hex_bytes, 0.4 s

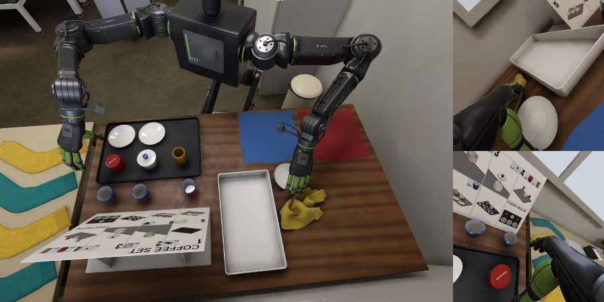R -466 650 314, 0 100 -1, -28 -1 -96, 96, tips 15 -15 121, 21 109 122, 4 109 124, -13 110 120, -28 108 100. L 253 762 278, 0 100 -2, 22 2 98, 96, tips 15 28 114, 21 -121 114, 4 -121 115, -13 -122 112, -28 -117 92. Base. Camera 802, 1 90 44, 100 -1 0

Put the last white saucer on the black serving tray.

8008008008008008000008008008008008008008008008008008008008008008007FC7FE8DA8008008000008047C282180382281C7FF81080D80181A80F80080F80F800800800
